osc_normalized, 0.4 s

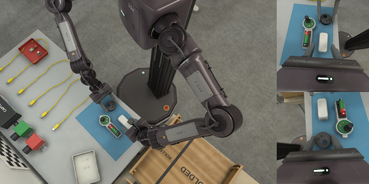R 345 144 872, -16 62 -77, 97 25 0, 57. L 315 295 911, 16 -62 -77, -97 -25 0, 56. Base. Camera 411 540 2033, -19 -31 -93, -86 51 1

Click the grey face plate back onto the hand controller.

[0.018, 0.019, 0.204, 0.000, 0.000, 0.000, 0.14, 0.000, 0.000, 0.000, 0.000, 0.000, 0.000, -0.02, 0.000, 0.000, 0.000]
